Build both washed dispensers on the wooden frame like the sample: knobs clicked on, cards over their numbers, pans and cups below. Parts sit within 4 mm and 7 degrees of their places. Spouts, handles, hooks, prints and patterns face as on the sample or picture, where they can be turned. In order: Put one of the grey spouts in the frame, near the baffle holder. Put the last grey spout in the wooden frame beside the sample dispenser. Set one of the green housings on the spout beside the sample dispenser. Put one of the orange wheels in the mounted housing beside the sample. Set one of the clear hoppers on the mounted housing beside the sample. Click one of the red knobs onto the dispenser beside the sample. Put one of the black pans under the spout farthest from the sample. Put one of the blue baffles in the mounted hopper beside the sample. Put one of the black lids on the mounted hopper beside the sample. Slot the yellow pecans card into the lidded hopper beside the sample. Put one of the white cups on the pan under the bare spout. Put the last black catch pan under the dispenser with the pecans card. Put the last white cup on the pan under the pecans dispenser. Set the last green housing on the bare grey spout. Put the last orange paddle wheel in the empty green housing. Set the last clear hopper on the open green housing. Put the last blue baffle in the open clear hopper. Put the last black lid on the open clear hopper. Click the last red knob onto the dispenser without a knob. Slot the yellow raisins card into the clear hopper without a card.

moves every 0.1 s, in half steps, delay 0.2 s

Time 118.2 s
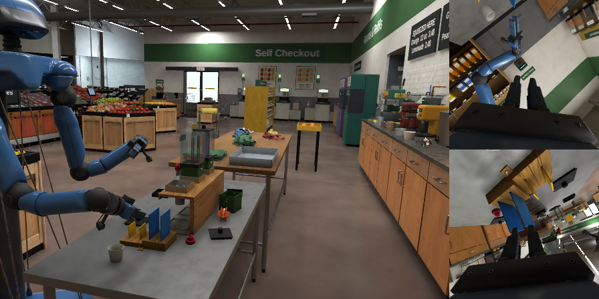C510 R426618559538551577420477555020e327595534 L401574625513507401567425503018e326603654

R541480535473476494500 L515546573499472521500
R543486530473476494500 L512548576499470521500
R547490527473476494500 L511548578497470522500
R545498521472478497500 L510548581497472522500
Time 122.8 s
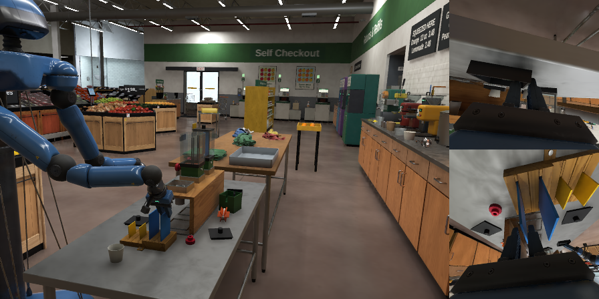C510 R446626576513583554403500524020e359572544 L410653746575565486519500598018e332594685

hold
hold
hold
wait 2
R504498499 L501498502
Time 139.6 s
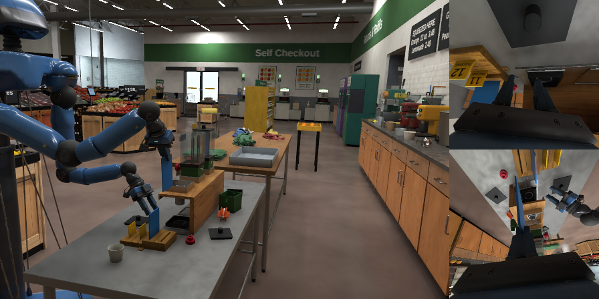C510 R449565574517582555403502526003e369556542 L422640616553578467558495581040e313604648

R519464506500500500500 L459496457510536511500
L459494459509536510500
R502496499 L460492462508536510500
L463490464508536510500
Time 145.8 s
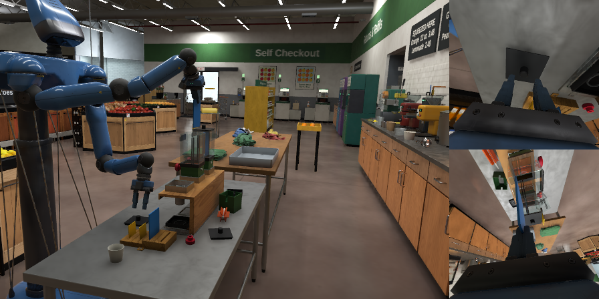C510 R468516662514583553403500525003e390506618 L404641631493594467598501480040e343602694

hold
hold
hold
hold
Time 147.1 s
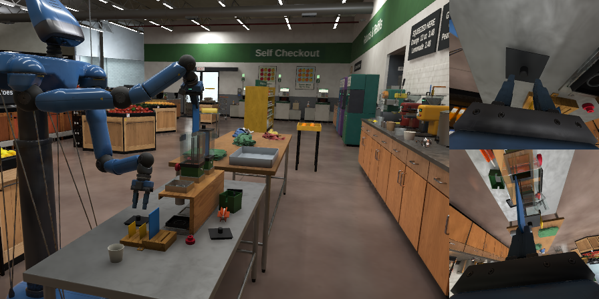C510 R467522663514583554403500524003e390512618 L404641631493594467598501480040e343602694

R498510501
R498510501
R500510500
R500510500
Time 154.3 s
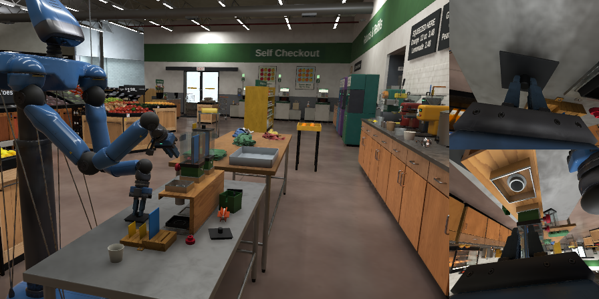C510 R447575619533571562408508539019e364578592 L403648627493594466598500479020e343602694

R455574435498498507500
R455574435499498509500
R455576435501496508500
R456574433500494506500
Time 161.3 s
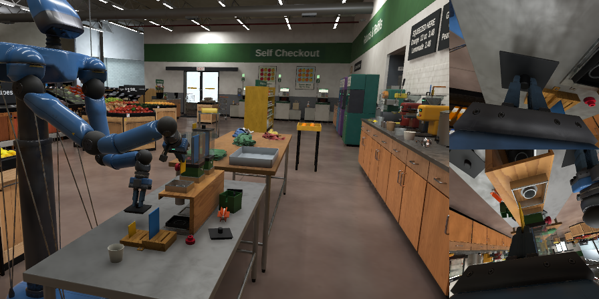C510 R458574606516569571403497525003e374555583 L403636627493594467598500479020e343592694

R500484500e498474501 Le498472501
hold
hold
hold
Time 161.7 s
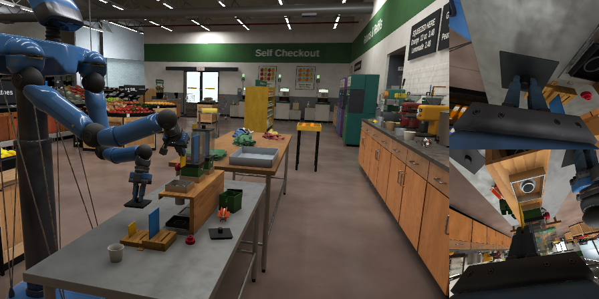C510 R458568606515569571403496524003e374547583 L403631627493594467598500479020e343584694

hold
hold
B496504500
B489512500
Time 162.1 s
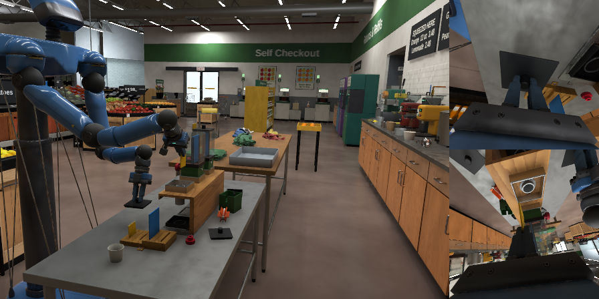C510 R458569606515569571403496524003e374548583 L403631627493594467598500479020e343585694

B481522499
R495494510 B475529499
L495494510 B470534499
B467537499
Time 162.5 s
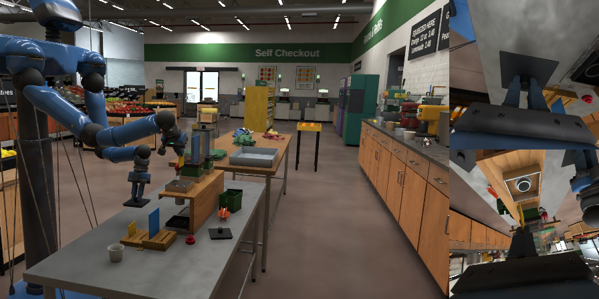C510 R455569612515568571403496525003e371547588 L399631634493594467598500479020e340584699

B467537499
B470534499
B474529499
B480522499
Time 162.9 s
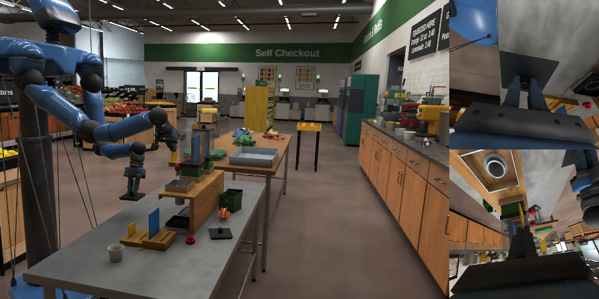C510 R444568633516569571403497525003e361548607 L389630654493594466598500479020e330585718

B488514499
B495506499
L502502495503500501500
hold
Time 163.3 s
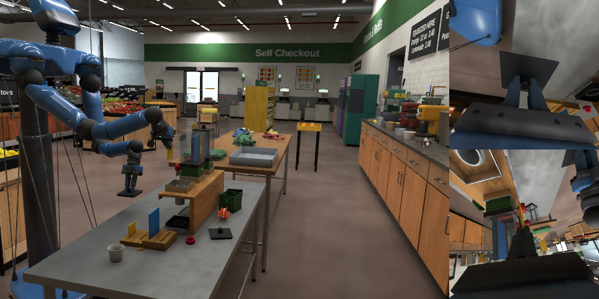C510 R438568643516569570403497525003e354548619 L383630664493594466598500479020e324585730

hold
hold
hold
hold
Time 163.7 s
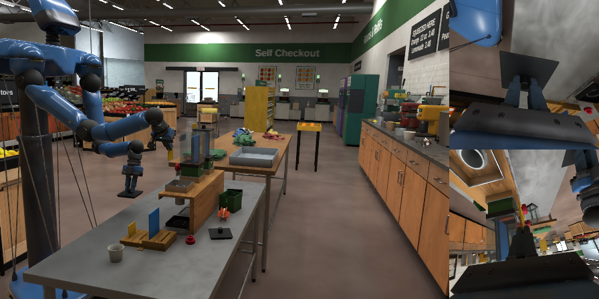C510 R439569641516569571403496525003e354548619 L384631663492594467598501479020e324584730

hold
L501500497
hold
L500496500
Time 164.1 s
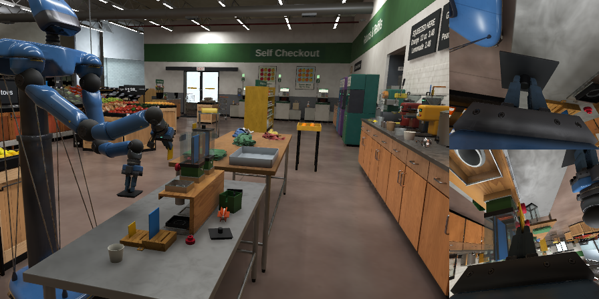C510 R439568642516569571403497525003e354548619 L383631664492594467598500479020e324584730

L504484501499496498500
L510470499498494494500
L518454496495490493500
L524436496495484491500
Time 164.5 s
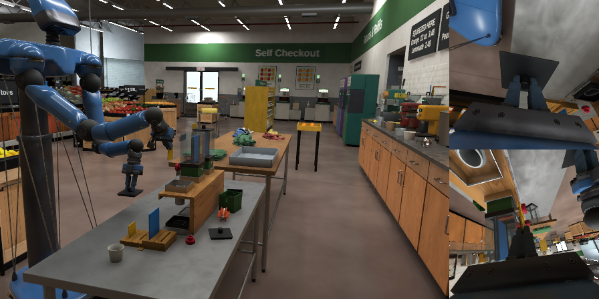C510 R439568642516569571403497525003e354548619 L385627663495594466598498481020e324584730

L530418496494480487500
L533406497491476486500
L532398502489474487500
L533396503489472487500
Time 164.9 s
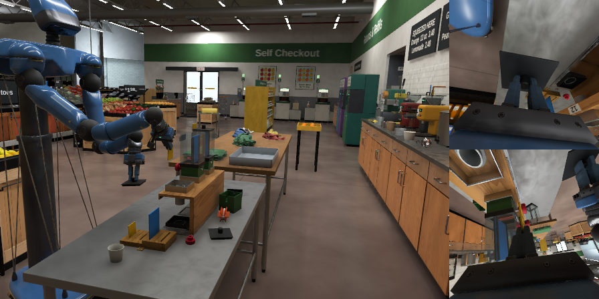C510 R439568642516569571403496525003e354548619 L390613662506592462599491493020e325584730

L533396503487472488500
L532396506487470488500
L534400507485470488500
L537404508484468491500
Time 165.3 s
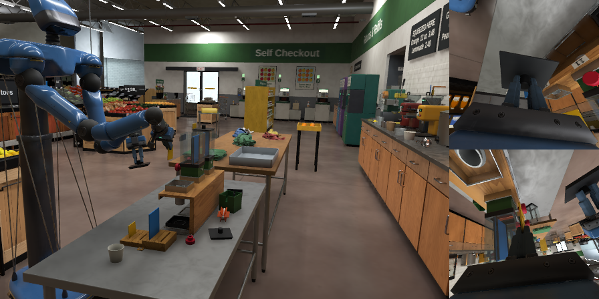C510 R439568642516569571403497525003e354548619 L397590663524587457597481516020e328583727

L541410507485468493500
L546414505485468494500
L556420502485466499500
L565426499485466501500
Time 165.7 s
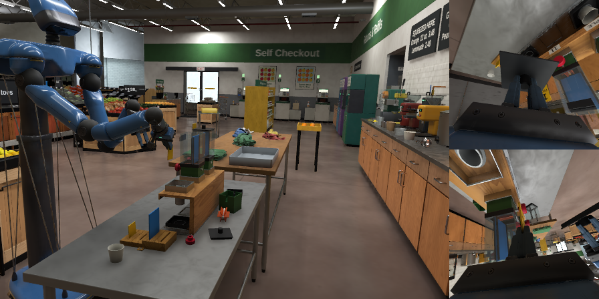C510 R439568642516569571403497525003e354548619 L406570665540580456589478541020e335580723

L575434495488466502500
L584440492489466506500
L589446488491468510500
L593454487494470513500
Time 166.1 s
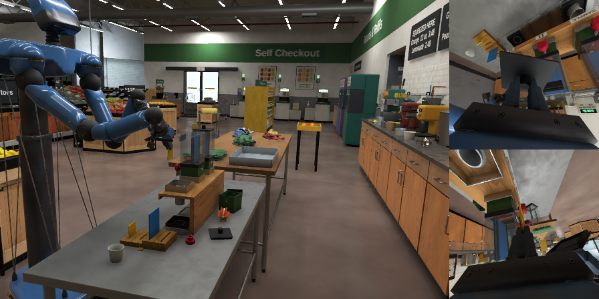C510 R439568642516569571403497525003e354548619 L421554664550577460575485564020e348573716

L593460487497468516500
L591466488500468517500
L586472491502470518500
L580476493502470518500
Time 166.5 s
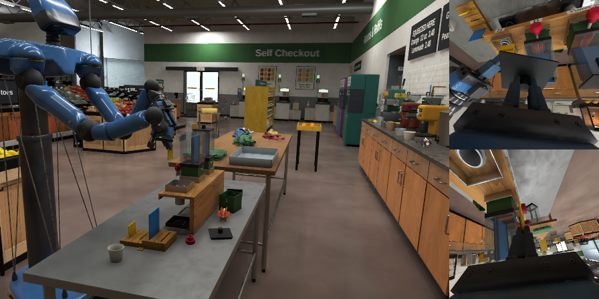C510 R439568642516569571403497525003e354548619 L441544661550581469558495581020e364559708

L571482497503472520500
L561490500505472521500
L548502504507474521500
L536514507508478518500
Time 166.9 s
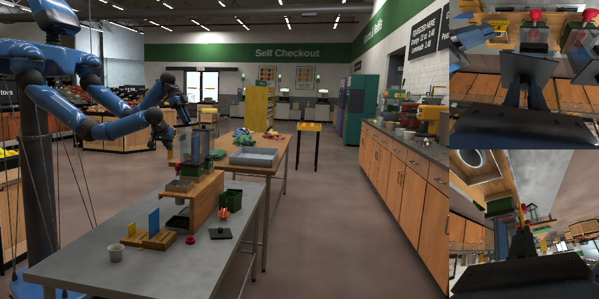C510 R439568642516569571403497525003e354548619 L460540660541590483536501593020e380534702

L522524507506486511500
L508526506502492506500
L501518502
hold
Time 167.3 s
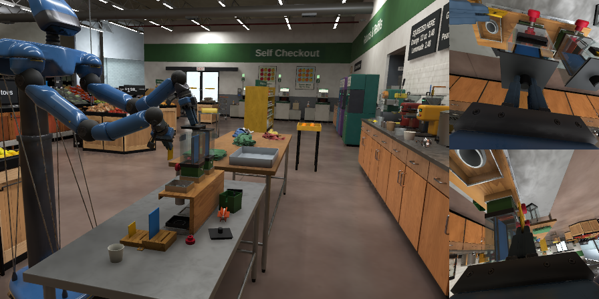C510 R439569642516569571403496525003e354548619 L465543662534594492525500597020e383525701

hold
hold
hold
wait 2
L499502503
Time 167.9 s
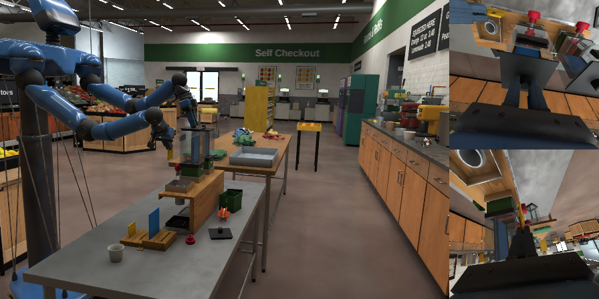C510 R439568642516569571403496525003e354548619 L466545661533594492524500597020e383526701

L497506503
L497508503
L497508503500502500500
L497508503
L498510501
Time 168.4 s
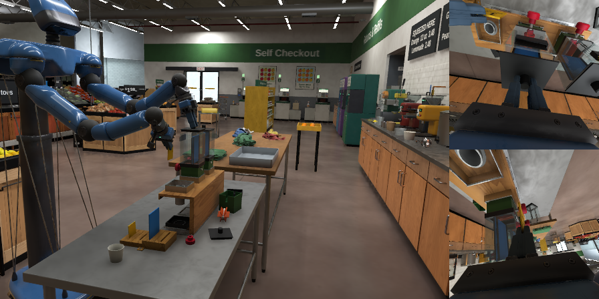C510 R439568642516569571403497525003e354548619 L465546662533594492524500597020e383527701

L498510501
L498510501
L498510501
L500510500500500500514
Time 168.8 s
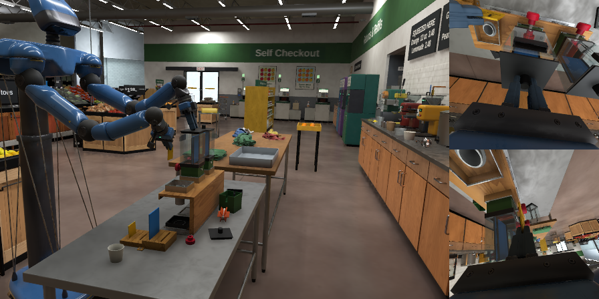C510 R439568642516569571403496525003e354548619 L465548662533594491525500597020e382529702

L500508500
hold
hold
hold
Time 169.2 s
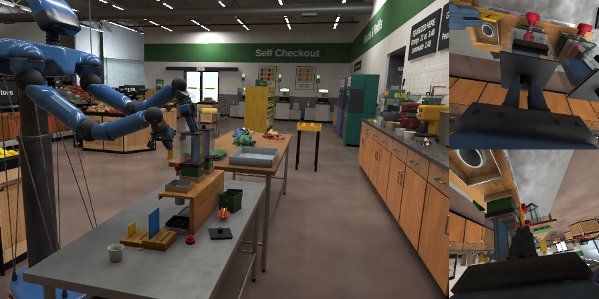C510 R439568642516569571403497525003e354548619 L465551662533594491525500597020e382530702

hold
hold
hold
R499488511503500501500 L494486502
R500476523506500504500 L488470502
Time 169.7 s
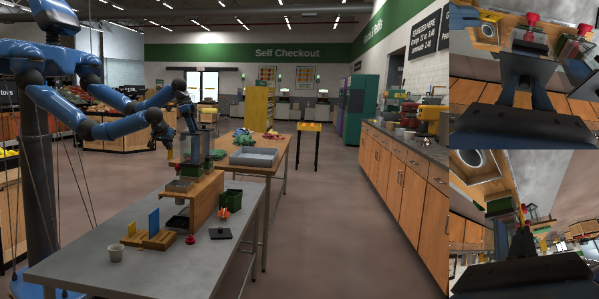C510 R439568642516569571403496525003e354548619 L465551662533594491525500597034e382530702

R497458535509502507500 L482454504
R497440541512502511500 L482448508
R502422542508502510500 L489456517
R509412537503500509500 L501474527502498499500
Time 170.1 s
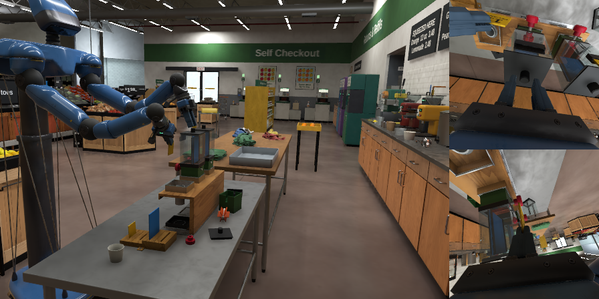C510 R439560649513565575404490526003e356545621 L462542663533594491525500597034e382529701

R514414542499500503500 L516496545501498497500
R518426551494498494500 L527508560501498496500
R520446552492498490500 L530508568
R525466547496498489500 L525498565499502496500
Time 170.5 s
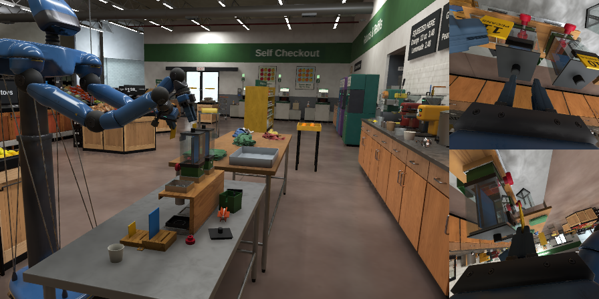C510 R441544657512565575404487526003e361538624 L464540670535593492524499597034e384529703

R527488529499498490500 L516498552497502497500
R525504510 L510502535497502499500
R515504499499500498500 L505502515
hold
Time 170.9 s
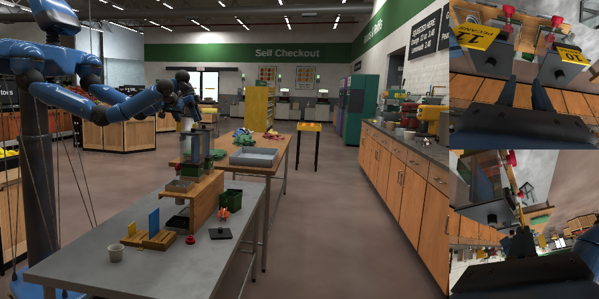C510 R447538665515567573403495525003e365531629 L469540684537593490525500597034e386532713

R499500498
hold
hold
hold
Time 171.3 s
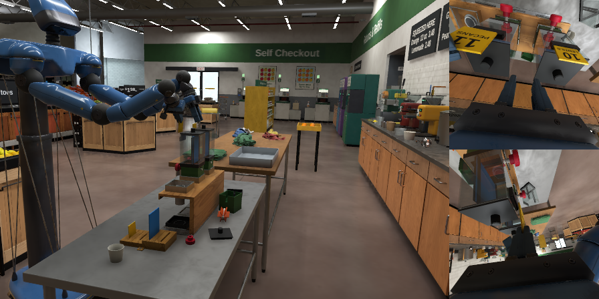C510 R448539665515567573403495525003e365530629 L469541684537593490525500597034e386532713

hold
hold
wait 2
R501500502
R504502501
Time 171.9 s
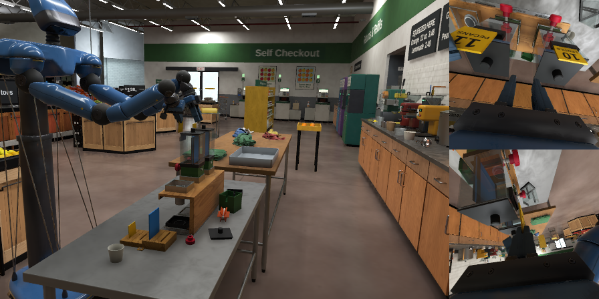C510 R448539665515567573403495525003e365530629 L469541684537593490525500597034e386532713

R508506499
R509506497500502500500
R508506497
R506508498501500502500
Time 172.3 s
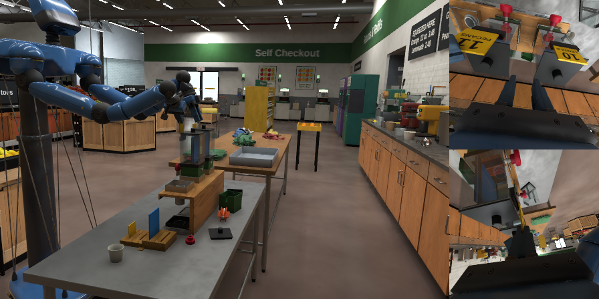C510 R449540665515567573403495525003e366529629 L469541684537593490525500597034e386532713

R504508501
R503508501
R502510499
R502512499
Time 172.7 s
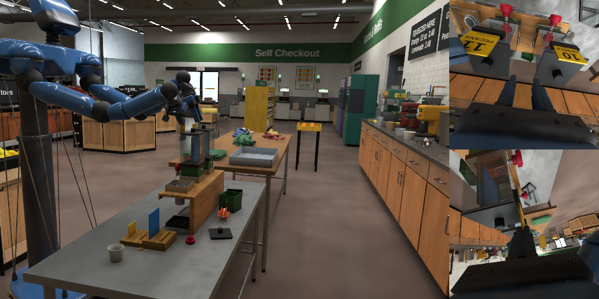C510 R450541664515567573403494525003e366528629 L469541684537593490525500597034e386532713

R502512499
R500510500
R498510501
R498510501
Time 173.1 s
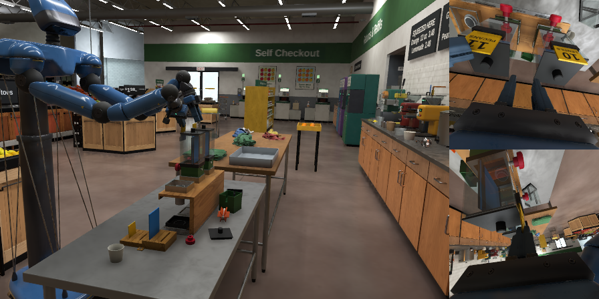C510 R451544664515567573403494525003e366528629 L469541684537593490525500597034e386532713

R500510500
R500510500
R500510500500500500513
R500506500
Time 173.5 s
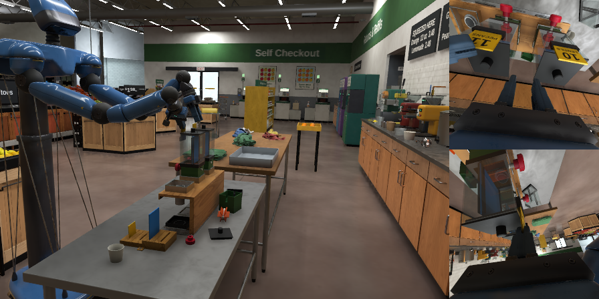C510 R451547664515567573403494525003e365530629 L469541684537593490525500597034e386532713

hold
R498500501
hold
hold
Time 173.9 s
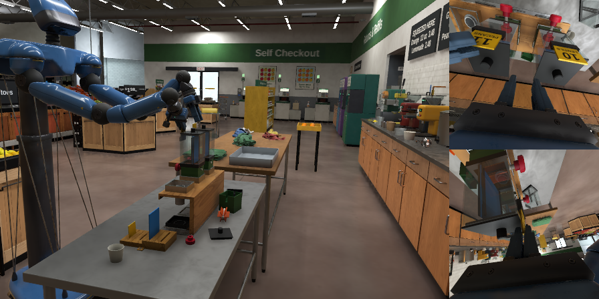C510 R451548664515567573403494525015e365530629 L469541684537593490525500597034e386532713

hold
hold
R496488489 L501496504498506501484
R493476475500500500540 L505494509496514501500
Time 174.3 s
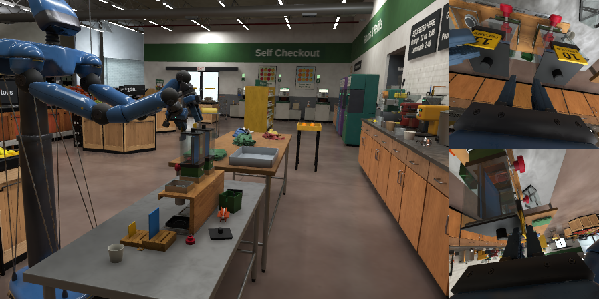C510 R451548664515567573403494525016e365530629 L469541684537593490525500597034e386532713

R493464460500502500540 L508488516496522499500
R489460449500502500540 L510486522494528500500
R484474436500506500540 L512484530494532502500
R478494425498510501540 L514484533494534502500
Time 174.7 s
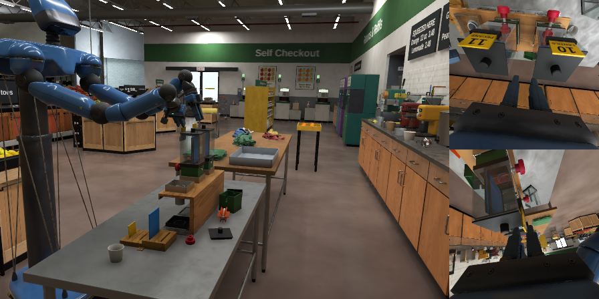C510 R450542658516567573404494526016e365529626 L470539687535592483537503593018e387531716

R472514414498514501540 L512486536494536500500
R467524406499520498500 L509488539491536499500
R461530401499522498500 L508490542491534499500
R458530402497522499500 L507492540494534500500
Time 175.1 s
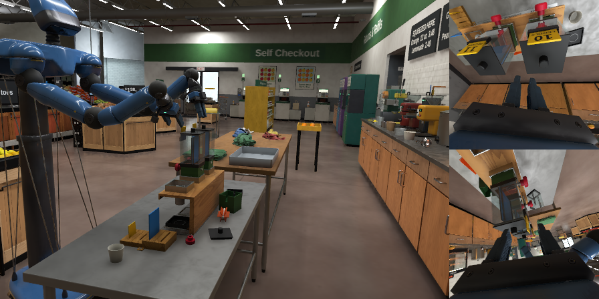C510 R444542640522568570406495535056e362534618 L473536694528591471560507579018e391527724

R456528403497522499500 L505496539493534498500
R454526404497522499500 L503500539493534498500
R452524404497522499500 L500508536491534499500
R449522403497522499500 L498512532490534497500
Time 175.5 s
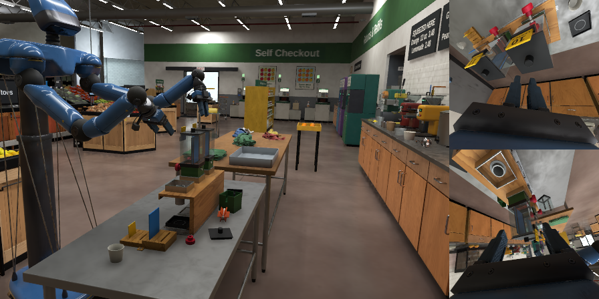C510 R435548619535568564414497551074e352546609 L475535703519589459579511560018e394523733

R449518403497522499500 L498518526490532497500
R448514404497522499500 L496522518490530497500
R446512405497522499500 L494520513492524496500
R444512405497522499500 L496514506495516498500
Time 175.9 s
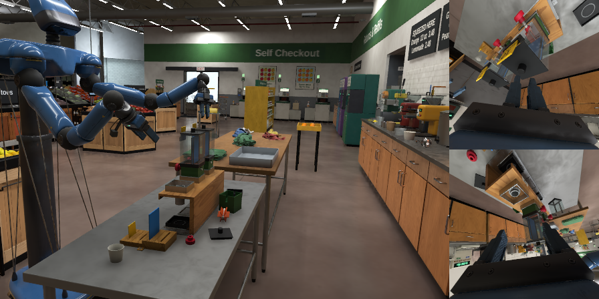C510 R423553595548569555425499566074e338556600 L475539710508585448593513535018e396519741

R443510403497524499500 L497506503
R441510404497524499500
R441508404497524497500
R442508406499524496500
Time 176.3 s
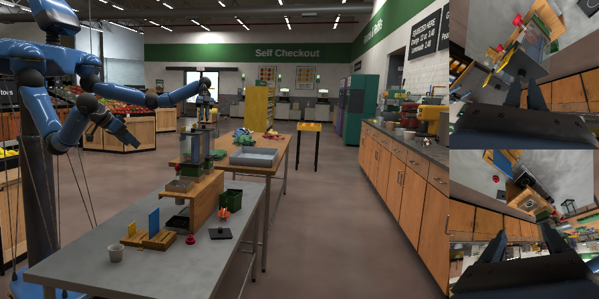C510 R410555573558569544438501579074e328560593 L474541711505584446595513528018e396519742

R440506406499526498500
R440508406499528498500
R440508406499528496500 L500500500
R438508407499528496500
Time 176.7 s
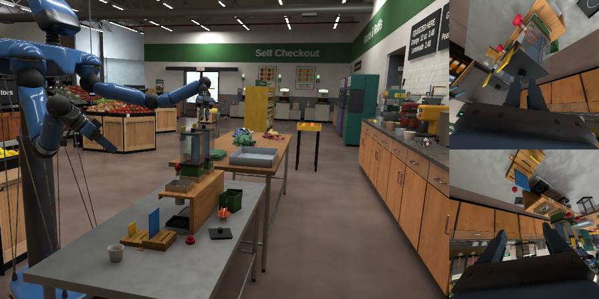C510 R399557555566568533453503588074e321562589 L474541711505584446595513528018e396519742

R437508405499530496500
R437510405501530496500
R436510406501532496500
R436512408500532494500
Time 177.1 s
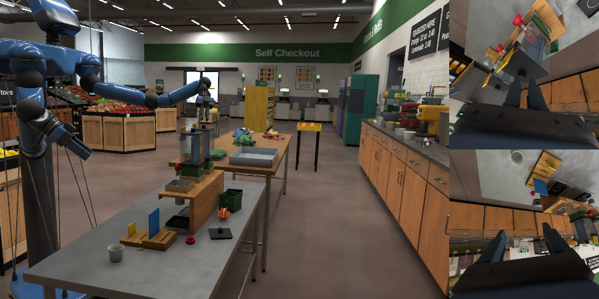C510 R385559534573566517473505596074e311563584 L474541711505584446595513528018e396519742

R435512410500532494500
R432514409502534493500
R432514409502534493500
R431516410502534493500
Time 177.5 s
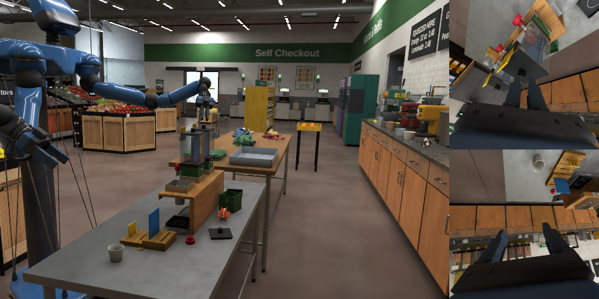C510 R369562511579562497501504600074e300563580 L474541711505584446595513528018e396519742

R429518412499536492500
R429520417499536492500
R435518429502530493500
R446514442501526496500
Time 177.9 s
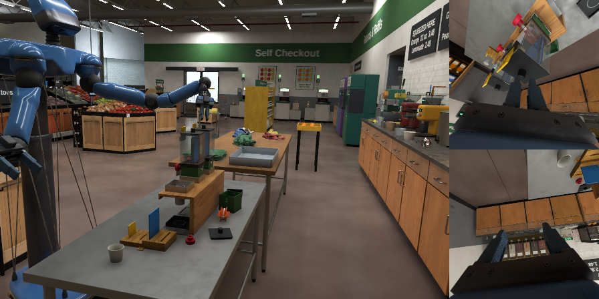C510 R355566494579557479524503597074e295563578 L474541711505584446595513528018e396519742

R460512459501520496500
R474508473501512496500
R487504486499506498500
hold
